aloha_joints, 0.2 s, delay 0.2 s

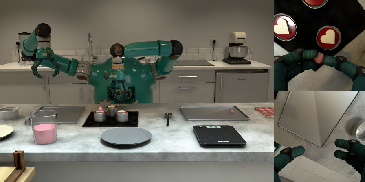R joints 153 101 -91 106 119 -113 96, 398 -363 191, 1 0 -100, 57 -82 0, 55, tips 0 -36 135, 12 36 135, -12 36 135. L joints 142 47 -88 93 -62 88 -64, 472 8 91, 0 0 -100, -76 -65 0, 10, tips 0 16 130, 12 -11 131, -12 -12 131. Torso joints 373. Base. Camera 2003 127 448, -98 -2 -21, -2 100 -1
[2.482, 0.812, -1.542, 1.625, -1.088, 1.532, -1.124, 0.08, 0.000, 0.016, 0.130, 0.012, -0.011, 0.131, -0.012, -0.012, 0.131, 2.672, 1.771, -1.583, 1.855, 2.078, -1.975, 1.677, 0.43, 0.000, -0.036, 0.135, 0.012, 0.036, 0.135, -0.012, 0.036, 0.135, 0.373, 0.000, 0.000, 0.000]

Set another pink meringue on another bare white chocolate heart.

[2.437, 0.699, -1.544, 1.569, -1.131, 1.482, -1.115, 0.00, 0.000, 0.013, 0.128, 0.012, -0.010, 0.130, -0.012, -0.009, 0.129, 2.672, 1.771, -1.584, 1.855, 2.078, -1.974, 1.677, 0.43, 0.000, -0.036, 0.135, 0.012, 0.036, 0.135, -0.012, 0.036, 0.135, 0.373, 0.000, 0.000, 0.000]
